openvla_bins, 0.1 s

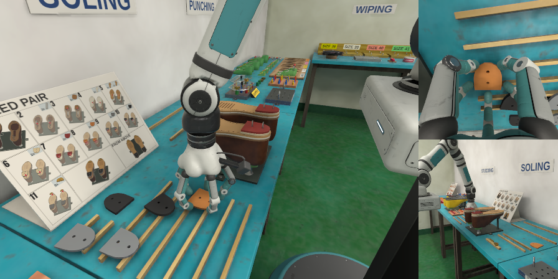R -15 137 547, 1 88 48, -99 6 -8, 65, tips 0 -41 146, 38 -12 147, 24 33 146, -24 33 147, -39 -13 147. Base. Camera 1209, -1 -88 -48

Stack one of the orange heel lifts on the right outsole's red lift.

128 128 128 128 128 128 103 128 128 128 126 129 128 127 128 128 129 127 128 130 129 128 128 128 128
